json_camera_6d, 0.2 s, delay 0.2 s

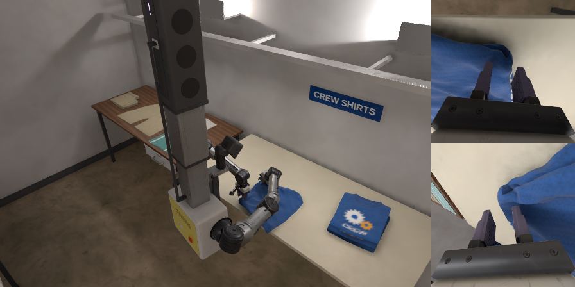R 327 261 2210, -31 37 88, 49 85 -18, 31. L 179 351 2109, 5 81 58, -54 -47 70, 35. Base. Camera 1529, -7 -83 -55
{"right": {"position": [0.327, 0.261, 2.210], "rotation": [0.815, -0.368, 0.447, 0.486, 0.855, -0.183], "gripper": 0.031}, "left": {"position": [0.179, 0.351, 2.109], "rotation": [-0.837, 0.352, -0.419, -0.545, -0.467, 0.697], "gripper": 0.035}, "base": [0.000, 0.000, 0.000]}

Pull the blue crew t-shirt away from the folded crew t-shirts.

{"right": {"position": [0.330, 0.246, 2.194], "rotation": [0.815, -0.368, 0.447, 0.486, 0.855, -0.183], "gripper": 0.040}, "left": {"position": [0.179, 0.332, 2.096], "rotation": [-0.837, 0.351, -0.419, -0.544, -0.467, 0.697], "gripper": 0.040}, "base": [0.000, 0.000, -0.001]}
